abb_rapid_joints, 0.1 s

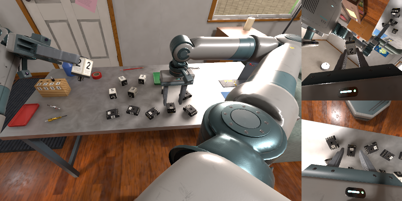R joints 84 98 -81 141 92 -91 88, 315 -465 67, 0 -1 -100, 70 72 0, 62. L joints 76 -13 -42 48 137 -111 -23, 485 -196 331, -91 -40 -7, 34 -65 -68, 34. Torso joints 537. Camera 107 -65 524, 46 -53 -71, -76 -65 0
T_ROB_R: MoveAbsJ [83.7,97.8,-81.1,141.1,92.2,-91.2,87.5], vmax, fine, tool0;
T_ROB_R: g_MoveTo 62.0;
T_ROB_L: MoveAbsJ [76.1,-13.5,-42.1,48.1,137.2,-111.3,-23.2], vmax, fine, tool0;
T_ROB_L: g_MoveTo 34.0;
Set_torso [536.8];

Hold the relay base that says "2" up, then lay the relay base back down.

T_ROB_R: MoveAbsJ [82.0,98.0,-83.0,141.2,89.5,-88.7,87.4], vmax, fine, tool0;
T_ROB_L: g_MoveTo 24.3;
